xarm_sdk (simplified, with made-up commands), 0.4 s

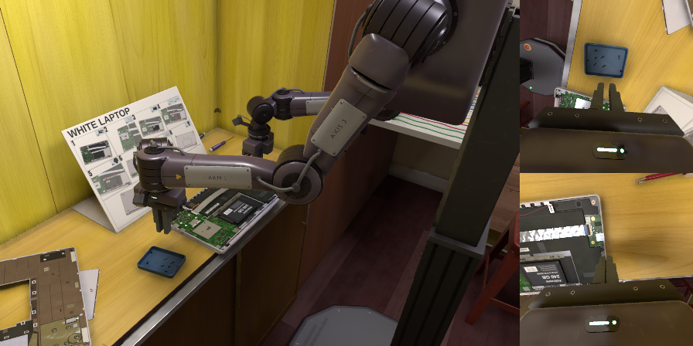R 487 -62 819, 0 0 -100, -3 -100 0, 1. L 504 344 852, 0 -1 -100, 97 23 0, 9. Base. Camera -65 881 1501, 42 -73 -54, -85 -52 5
right.set_servo_cartesian([486.8, -62.4, 818.7, 179.9, 0.0, -1.6])
right.set_gripper_position(4)
left.set_servo_cartesian([504.2, 343.8, 852.2, -179.9, 0.3, 103.5])
left.set_gripper_position(73)
base.move(0.0, 0.0, 0.0)

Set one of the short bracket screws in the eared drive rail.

right.set_servo_cartesian([455.6, -23.7, 817.8, 179.7, 0.2, -45.7])
right.set_gripper_position(1)
left.set_servo_cartesian([504.8, 343.7, 852.1, -179.9, 0.3, 103.5])
left.set_gripper_position(75)
base.move(0.1, 0.1, 0.0)
